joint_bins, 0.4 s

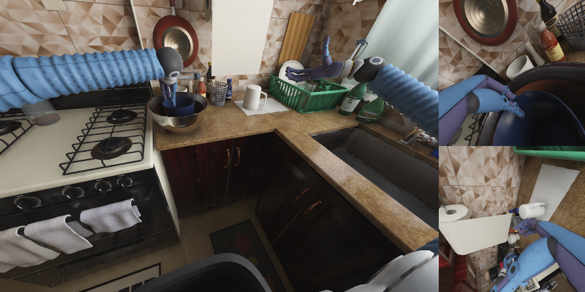R joints -7 85 33 100 150 -45 87, 669 -564 1207, 33 85 41, 70 6 -71, 116, tips 15 -45 127, 23 129 130, 6 129 130, -11 130 126. L joints 109 21 -90 96 53 -87 85, 826 -46 991, 17 1 -99, -97 -17 -17, 0, tips 15 -32 144, 21 -46 143, 6 -45 141, -10 -39 136. Torso joints 237. Camera 137 -27 1288, 71 -28 -64, -32 -95 5

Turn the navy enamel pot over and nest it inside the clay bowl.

128 128 128 128 128 128 128 254 128 128 128 128 128 128 128 128 128 128 128 128 128 128 128 128 127 128 129 0 126 154 132 131 110 138 128 121 131 128 125 129 128
